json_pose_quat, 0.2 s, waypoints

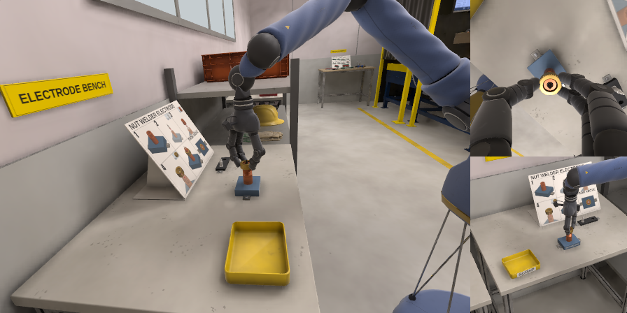R 840 -116 105, 0 1 -100, 69 -72 0, 31, tips 0 -26 176, 15 27 177, -15 27 178. Base. Camera 813 608 425, 8 -92 -38, -100 -6 -8
{"arm": {"position": [0.840, -0.116, 0.105], "rotation": [0.003, -0.928, -0.372, -0.001], "gripper": 0.031, "thumb": [0.000, -0.026, 0.176], "index": [0.015, 0.027, 0.177], "middle": [-0.015, 0.027, 0.178]}, "base": [0.000, 0.000, 0.000]}

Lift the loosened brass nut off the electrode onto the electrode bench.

{"arm": {"position": [0.847, -0.116, 0.133], "rotation": [0.003, -0.932, -0.362, -0.001], "gripper": 0.015, "thumb": [0.000, -0.011, 0.170], "index": [0.015, 0.015, 0.174], "middle": [-0.015, 0.014, 0.173]}}
